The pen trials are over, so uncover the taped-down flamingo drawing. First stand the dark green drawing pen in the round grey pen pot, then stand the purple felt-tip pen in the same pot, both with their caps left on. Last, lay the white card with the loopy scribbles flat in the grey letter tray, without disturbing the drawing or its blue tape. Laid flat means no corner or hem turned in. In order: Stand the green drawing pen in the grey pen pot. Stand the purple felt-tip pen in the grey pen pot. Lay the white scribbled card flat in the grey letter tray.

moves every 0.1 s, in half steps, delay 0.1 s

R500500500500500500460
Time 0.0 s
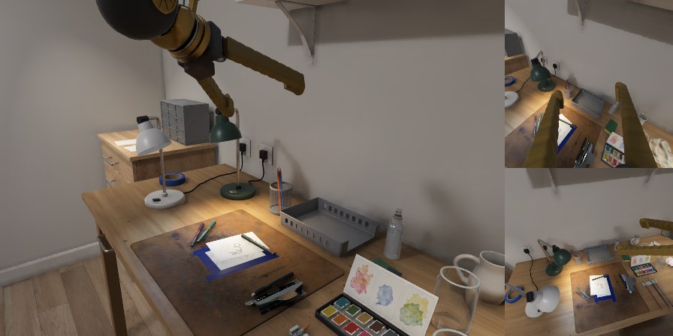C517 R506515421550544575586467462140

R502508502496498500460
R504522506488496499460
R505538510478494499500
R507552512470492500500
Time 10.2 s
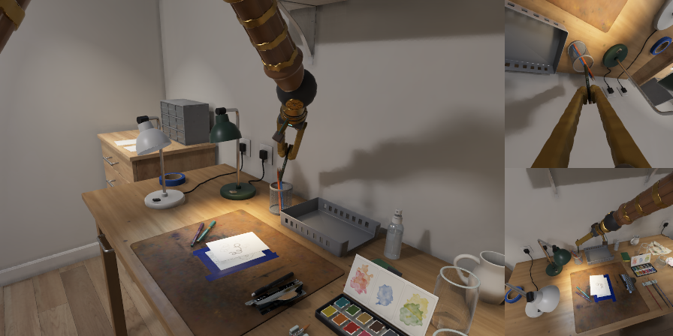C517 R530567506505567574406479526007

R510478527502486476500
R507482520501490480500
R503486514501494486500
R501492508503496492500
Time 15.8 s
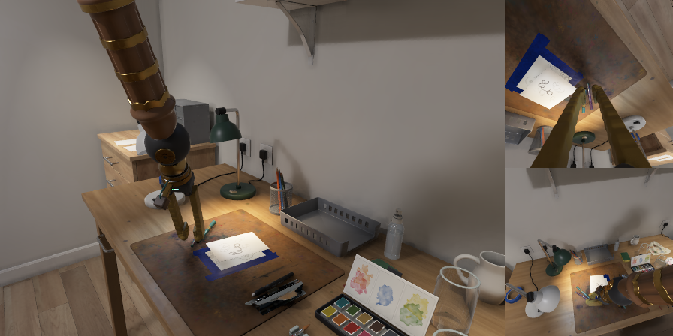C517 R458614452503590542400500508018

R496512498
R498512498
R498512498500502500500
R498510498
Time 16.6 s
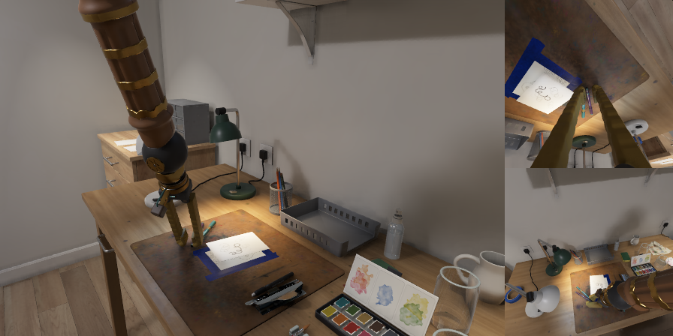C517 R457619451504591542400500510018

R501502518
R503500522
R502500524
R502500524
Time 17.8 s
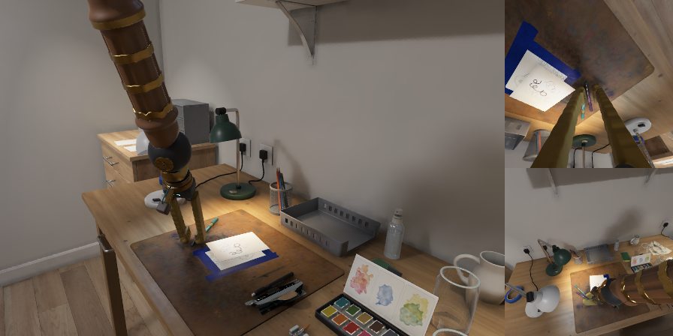C517 R458619457504591542400500510018

R504502494
R502502498
hold
hold
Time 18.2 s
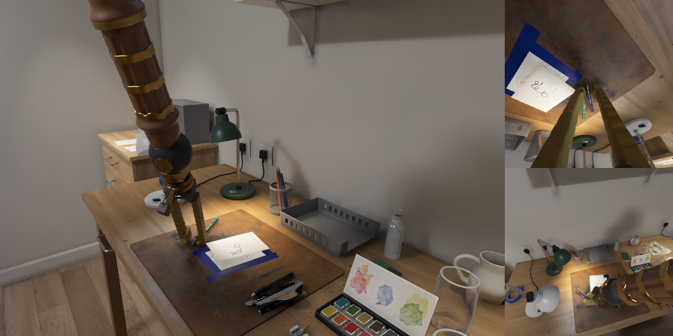C517 R459620456504591542400500510018

R502502500500500500489
hold
hold
hold
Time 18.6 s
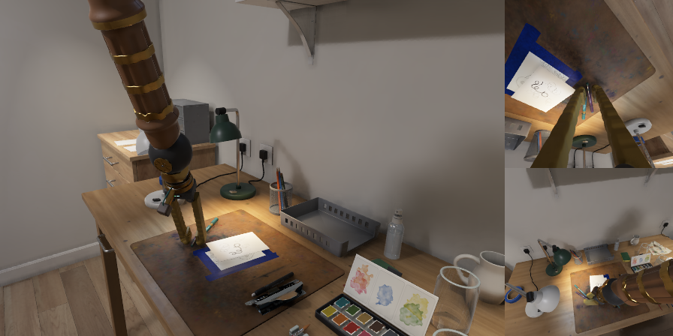C517 R459620456504590542400500510017

hold
hold
hold
hold
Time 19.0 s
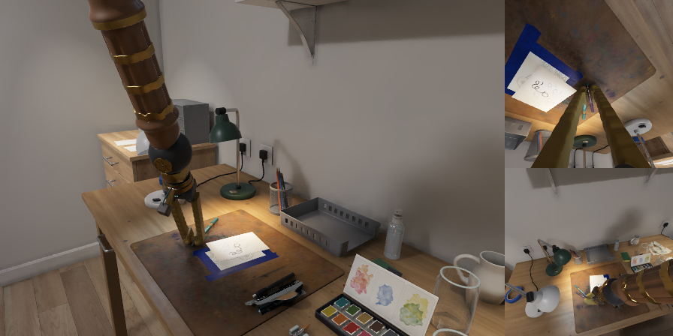C517 R459620456504591542400500510006

R500496500
R500488500
R500476502
R500470502500502500500
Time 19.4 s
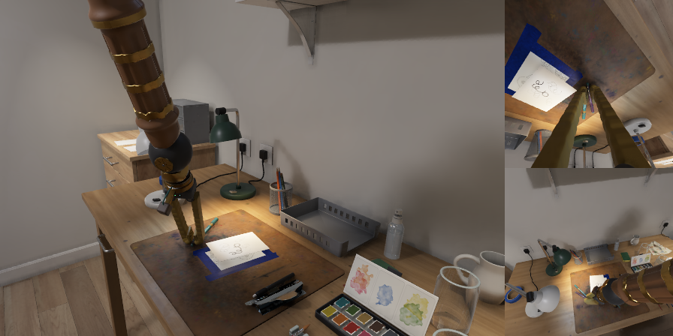C517 R459618456504590542400500510006

R508468505502510504500
R515470511501518510500
R521474517503526516500
R525476522507534520500
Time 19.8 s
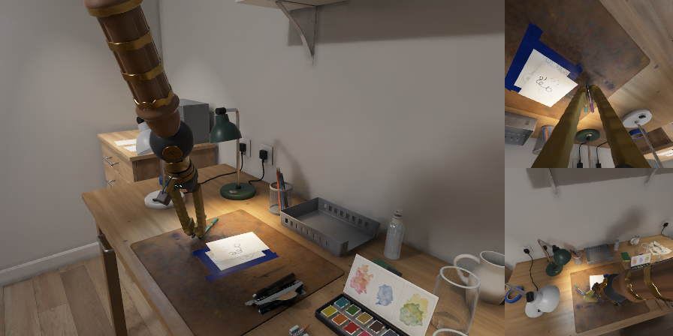C517 R461612458503590543402494519006

R528474526509538521500
R531474524507538520500
R531474524507536522500
R528474526509536523500
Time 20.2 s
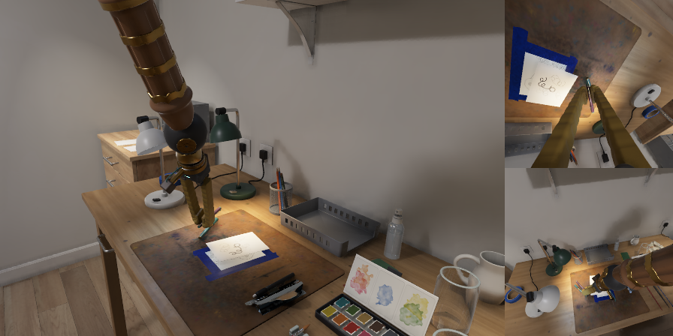C517 R467606463501588547413478545006

R528474526509536523500
R530474526509536523500
R530474526508536525500
R531474524508536525500
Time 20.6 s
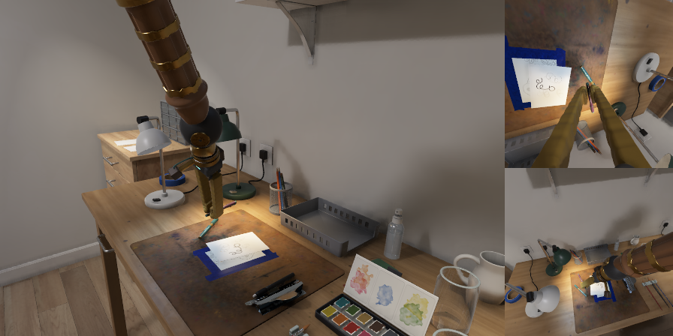C517 R473602468500586551431463562006

R531474524508534525500
R528474526508534525500
R530476526508534527500
R530474526508534527500
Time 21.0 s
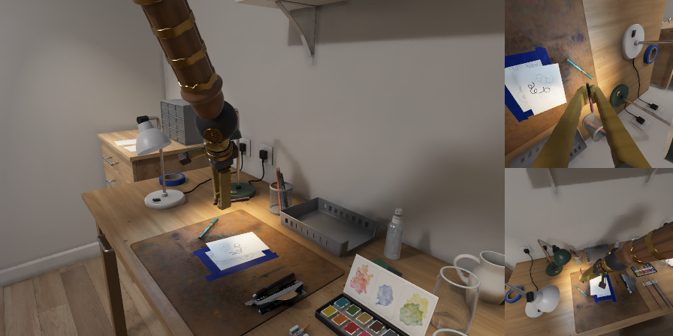C517 R479597474497583556458448575006

R530474526508534527500
R530474526508534527500
R532474526508532527500
R530472526510532527500
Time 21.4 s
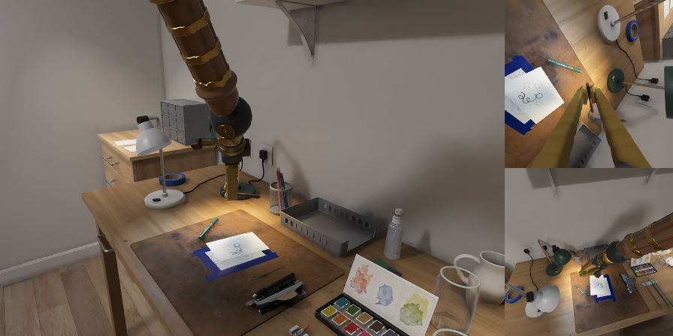C517 R487591480496579562494438578006

R530474526510532529500
R533474524508532529500
R532472526508532529500
R530472526510530529500
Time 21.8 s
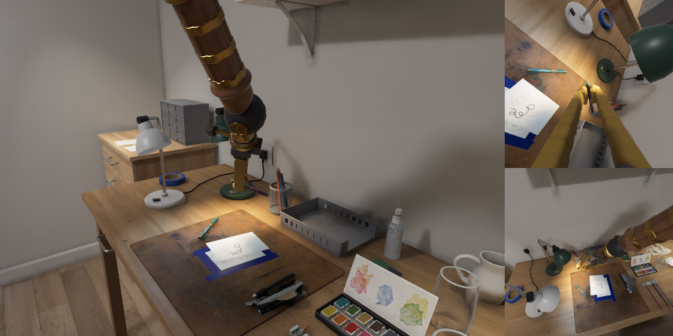C517 R494585486495574567526436572006

R530474526510530531500
R532474526510530531500
R532474526510530531500
R530474526510528531500
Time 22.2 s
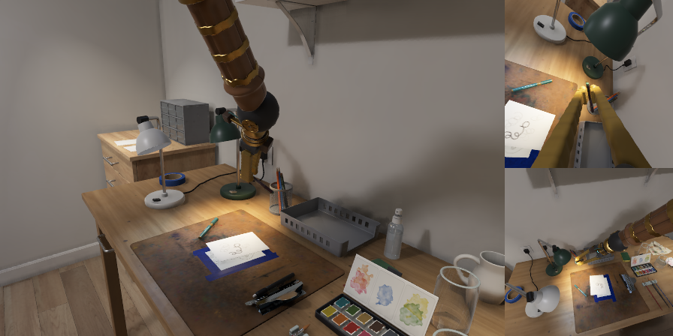C517 R500580491494568573556441559006

R532472526510528531500
R532470528512528533500
R532472526512528533500
R532474526512526533500
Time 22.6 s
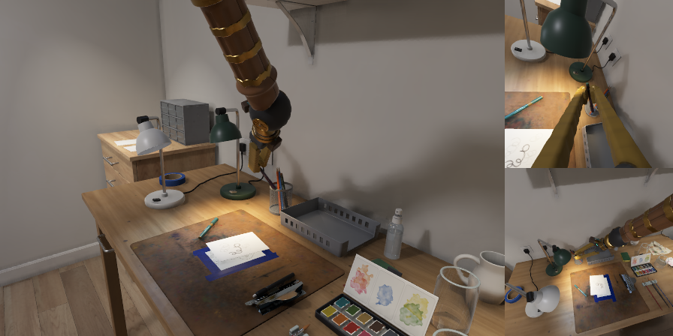C517 R507574497494561579579455541006

R532472526512526533500
R532472526512526533500
R532474526512524533500
R532474526512522533500
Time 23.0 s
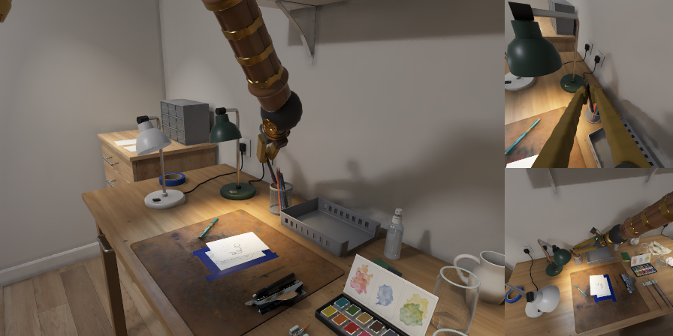C517 R514568503495554584594475521006

R529476524510520529500
R523480519508516525500
R517484515509512521500
R513488511507510514500
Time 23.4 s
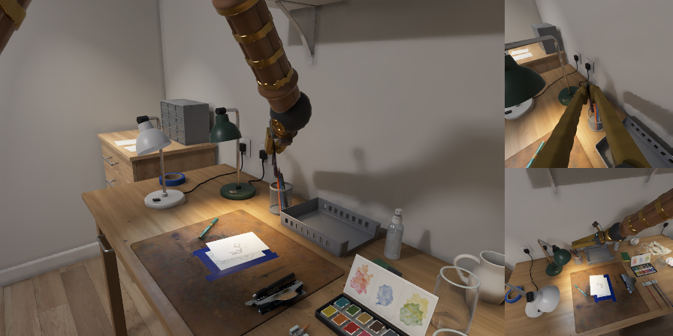C517 R520563508496547588600495507006

R508492506503506508500
hold
hold
hold
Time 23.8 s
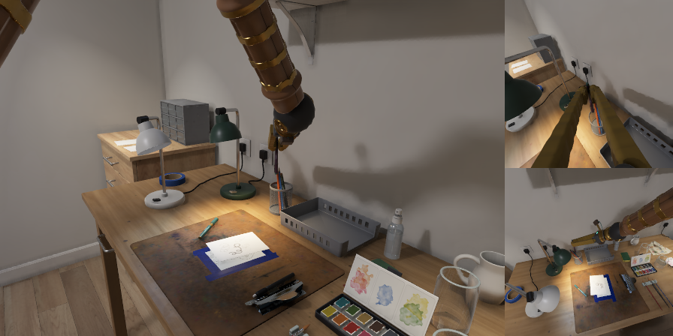C517 R521562509497545589600500504006

R500524498
R498550498
R498570498
R498580496
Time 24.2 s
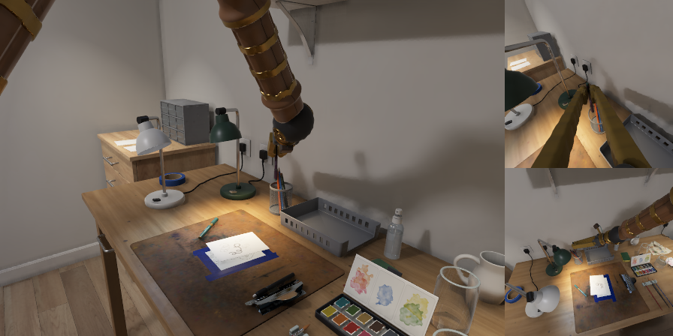C517 R521569509497545589600500504006

R498584496
R498578496
R498566496
R498552498
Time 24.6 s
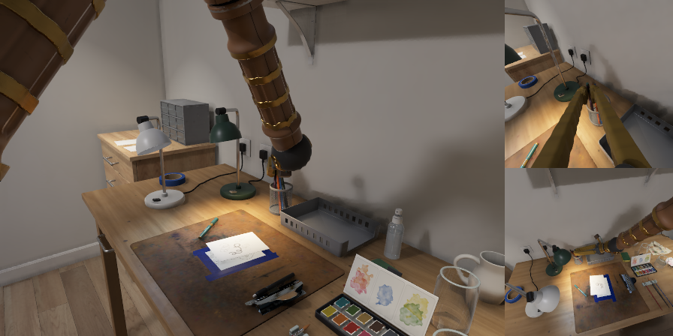C517 R521588508497545589600500504006

R500534498
R500522498500500500512
R500510500
hold
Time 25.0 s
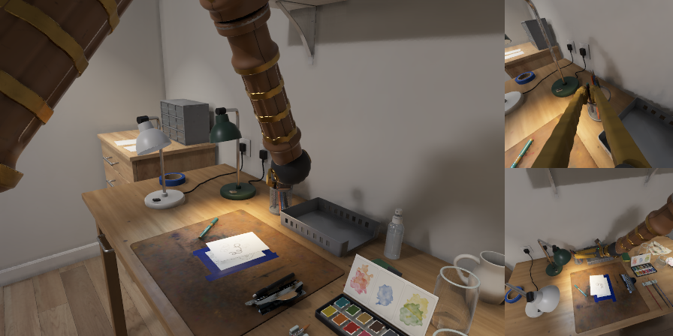C517 R521594508497545589600500504006

R500500500
hold
hold
hold
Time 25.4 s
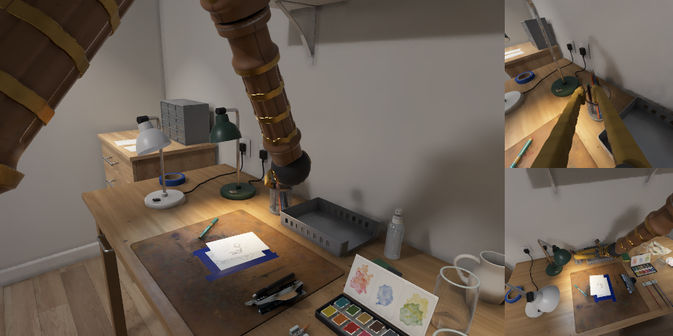C517 R521594508497545589600500504018

hold
hold
R499476488
R500454476498500498540
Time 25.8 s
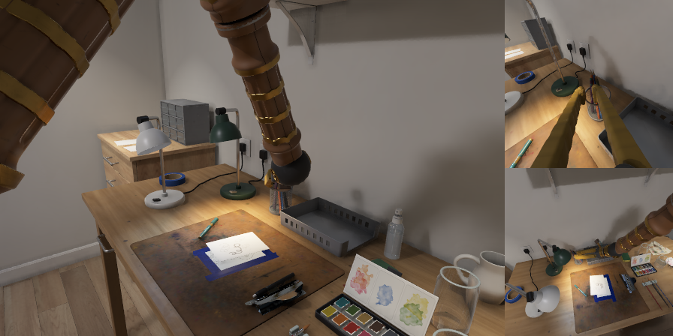C517 R521592507497545589600500504018

R498438464499496492540
R497438458497490486540
R490460461496482476540
R486490471494476468540
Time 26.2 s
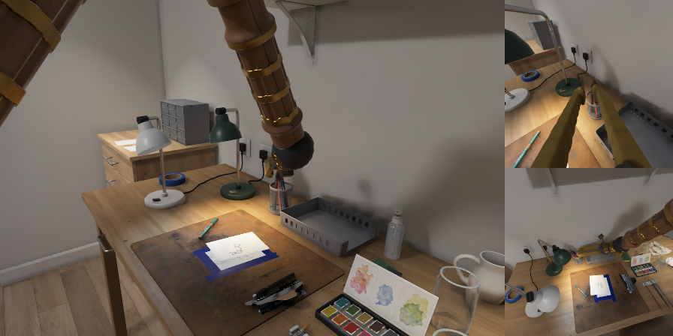C517 R520581499496547588599489511027

R485508477494474466540
R485512479494474466540
R485514479494472466540
R485514479496472466540
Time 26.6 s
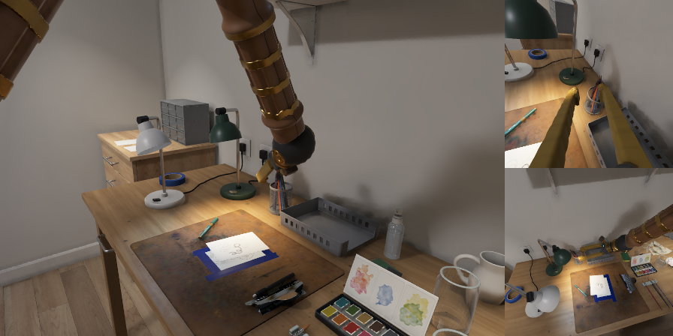C517 R517583494492552585588464531062

R485514479496472466540
R485514481496472466540
R485514481496472466540
R485514479496470466540
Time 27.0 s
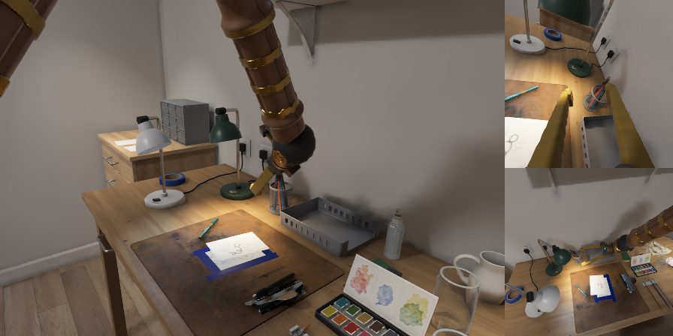C517 R513586490488556582568444548098

R485514479496470466540
R485514481496470468533
R483512481496470468500
R485512479498470468500
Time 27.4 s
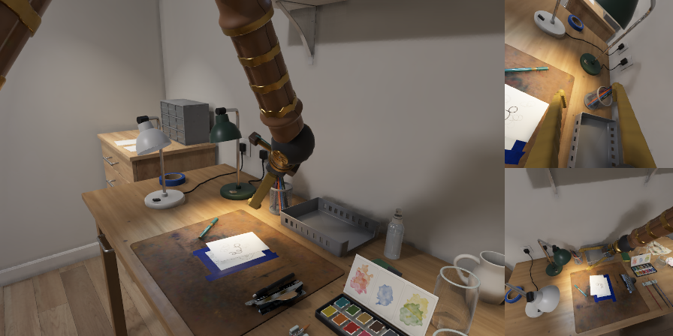C517 R510589485485561578539431561134

R485514479498470468500
R485514481498468470500
R485512481498468470500
R485514479498468470500
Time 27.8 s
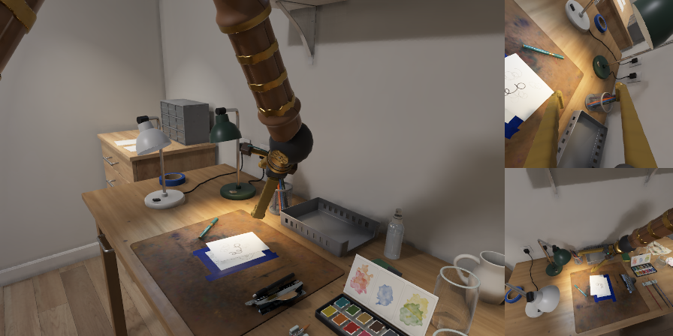C517 R507592481483565574510426567140

R485514479498468470500
R485514479498466470500
R485514481500466470500
R485514481500466472500
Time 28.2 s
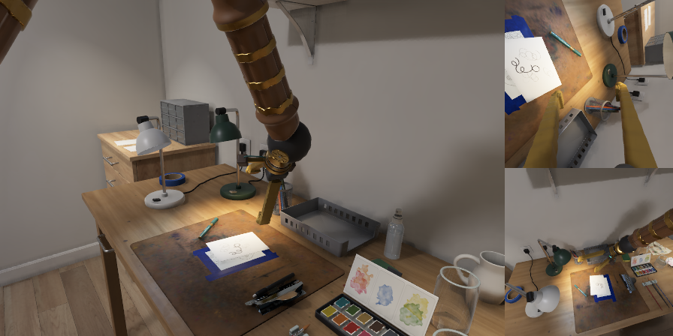C517 R504595477481569570476428565140

R485514481500466472500
R485514479500466472500
R485514479500466472500
R487512481500466472500
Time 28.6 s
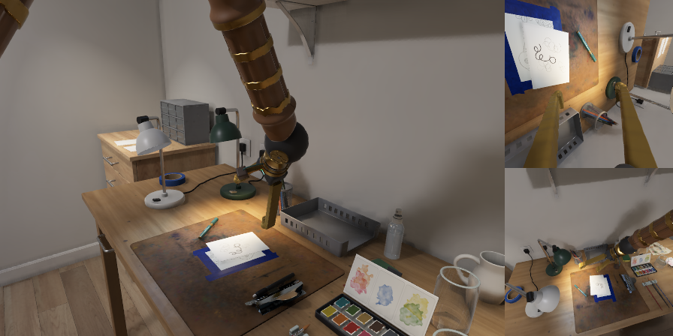C517 R501598472479573565446436554140

R485512481500466474500
R485512481500464474500
R485512481500464474500
R485514481500464474500
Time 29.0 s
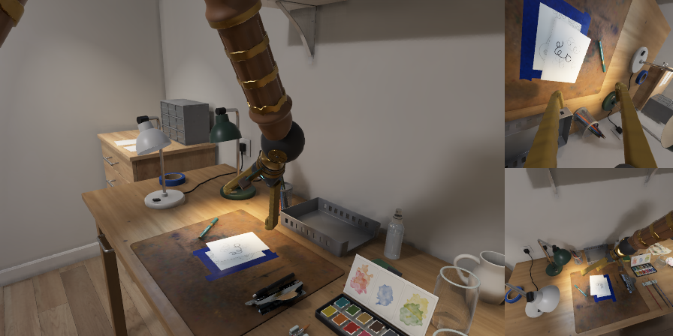C517 R498601468478577559419451533140

R485514479500464474500
R487514479500464476500
R487512479500464476500
R485512481502462476500
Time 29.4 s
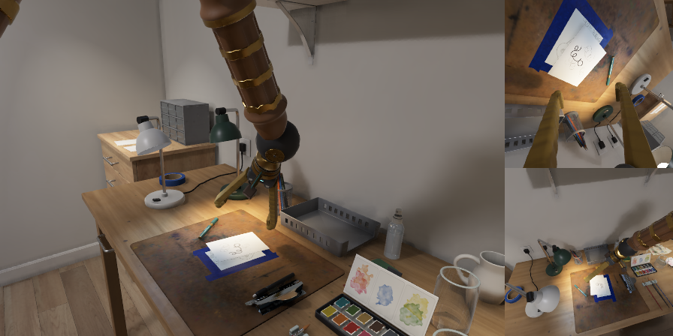C517 R495605463478581554406468509140

R485512481502462476500
R487514481499462478500
R487512481499462478500
R487512481501464480500
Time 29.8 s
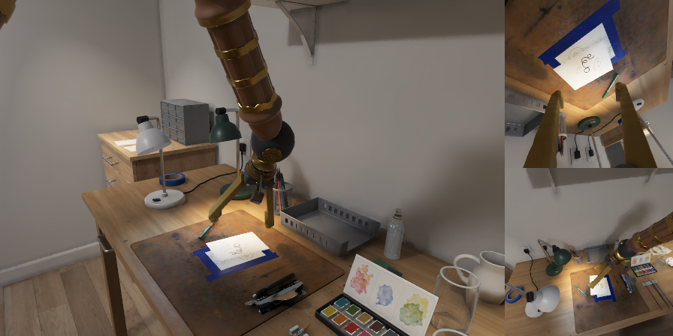C517 R492608459477585548403485480140

R487510483501468482500
R489510485501472484500
R493508490501476488500
R495506492501484492500
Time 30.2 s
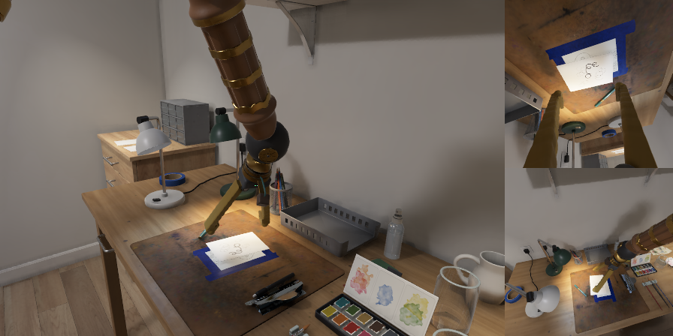C517 R490610456477587545409497459140

R496504494498490494500
R498500496498494496500
R498500498500496498500
hold
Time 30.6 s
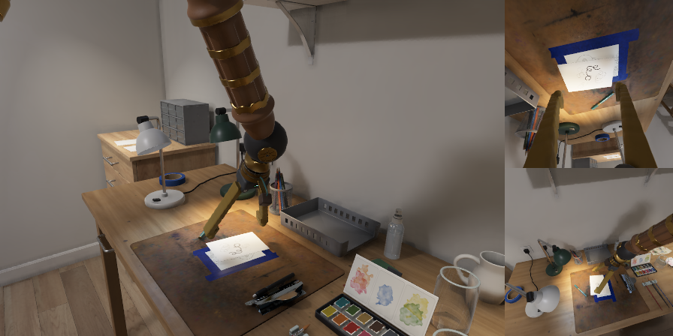C517 R489610455478587543411500454140

hold
hold
R500514500
R498528500
R498534498
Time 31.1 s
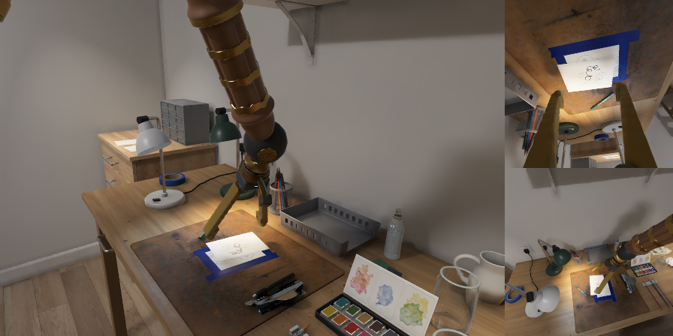C517 R489612455478587543411500454140

R498532498
R498528498
R498520500
R500514500
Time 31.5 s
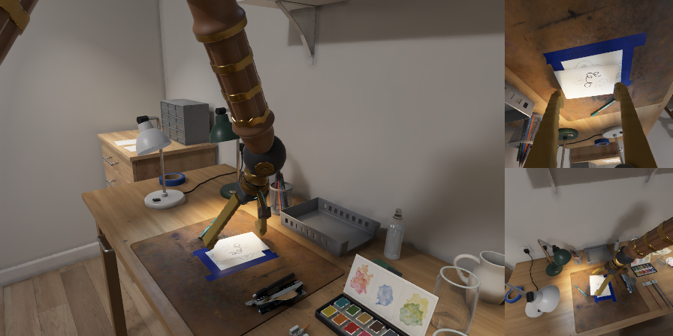C517 R488619455478587543411500454140

R500510500
R500508500
R500506500
R500506500
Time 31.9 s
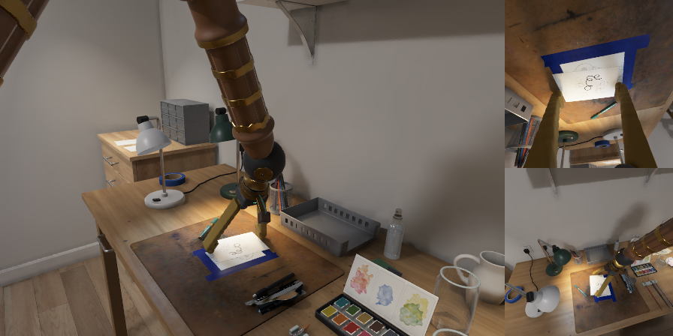C517 R488621455477587543411500454140

R500508500
hold
R500508500500500498490
R500508500500500498490
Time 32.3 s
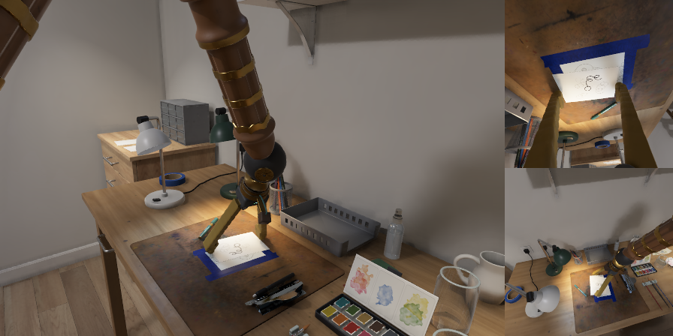C517 R489621455477588543411500454140

R500508500500500500490
hold
hold
hold
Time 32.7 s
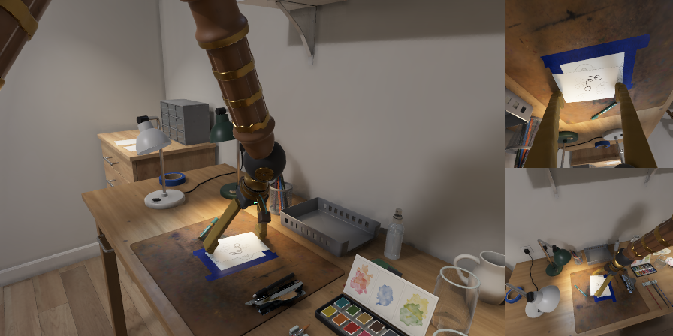C517 R488621455477588543411499454136

R500508502502500500490
hold
hold
hold
R500508502500500498490
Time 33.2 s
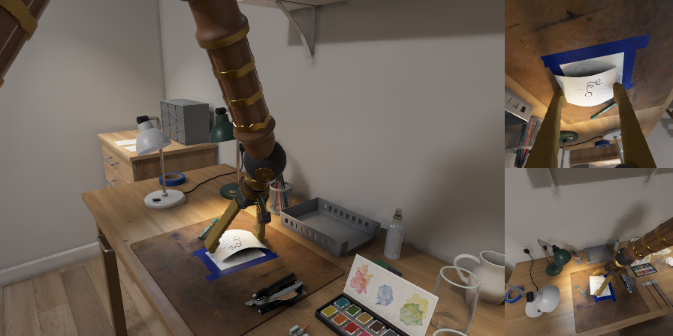C517 R488621455477587543411499454129

R502506500500500498490
R502504500502500498490
R502502498502500500490
R502500498500500500490
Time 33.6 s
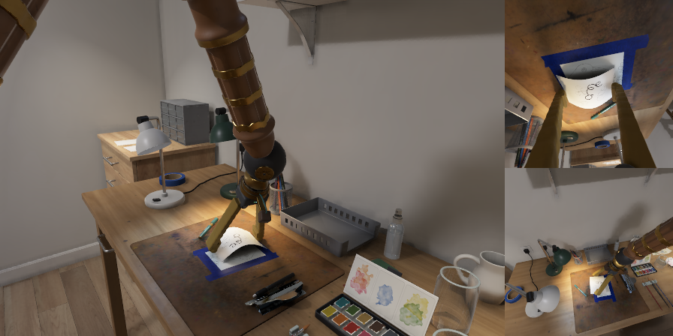C517 R488620454477587543411500454116

R500500498500500500490
R500500500500500500490
R500500500500500500490
R500502500500500500490
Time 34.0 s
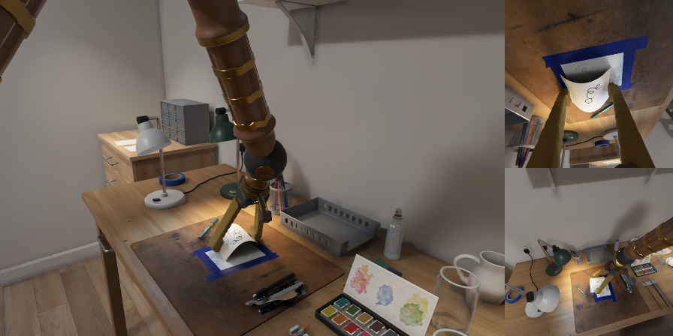C517 R489620454477588543411500454100

R500502500500500500490
hold
hold
R498500500
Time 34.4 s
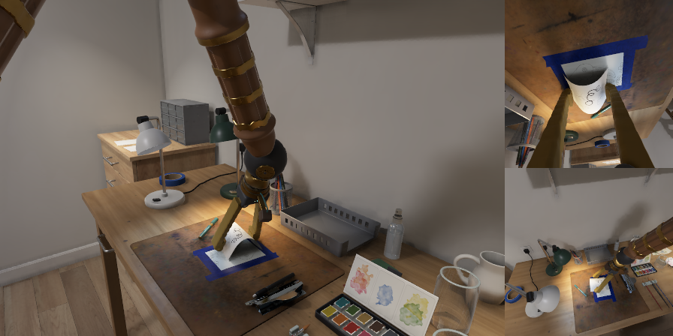C517 R489620454477588543411500454090

R498496500
R500492500
R500488500
R500480500
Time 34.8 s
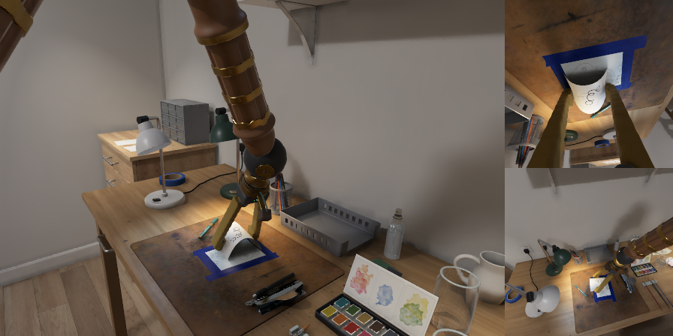C517 R489619454477588543411500454088

R500472500
R500454500
R502436500
R508418503500504502500
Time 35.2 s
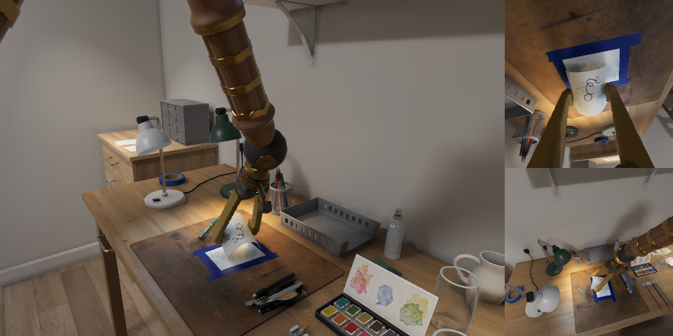C517 R489611454478588543411500454088

R516414503496508502500
R528428508492514501500
R541454513490520499500
R551476515490526499500
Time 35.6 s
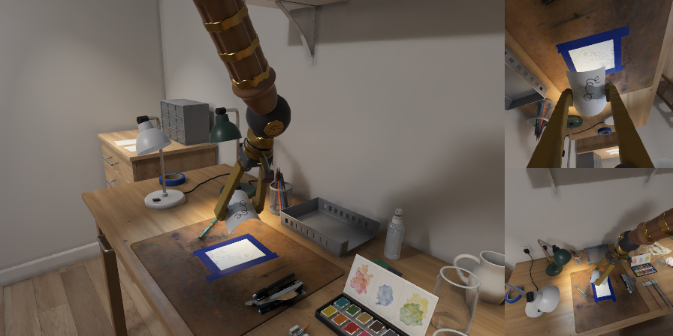C517 R494595456480589541408498461088

R557492518488530501500
R559498518490532501500
R559498518490532497500
R559498518490532497500
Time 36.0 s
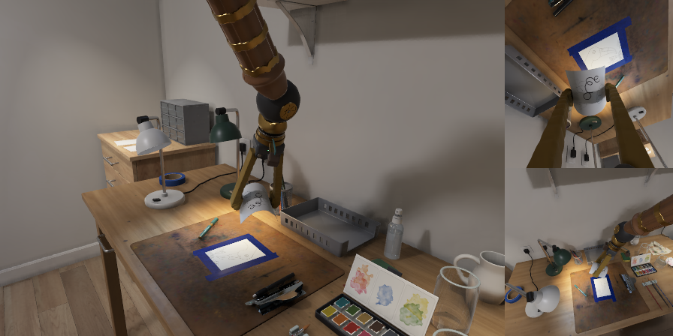C517 R506593459488592537402494483088

R559500518492532497500
R561500518494534496500
R559498518494534496500
R559498518496534496500
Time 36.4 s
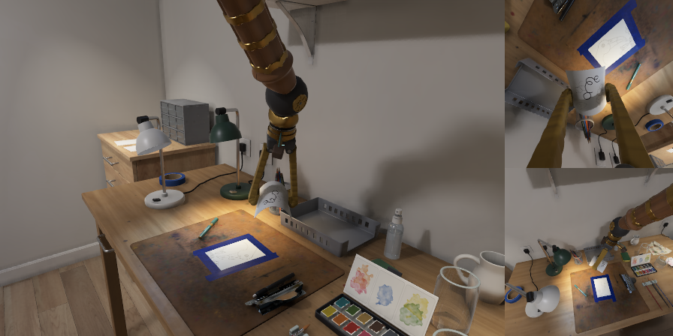C517 R517593463497594534400495505088

R559500516498534494500
R559498516498534494500
R559498518498534494500
R561498518500534494500
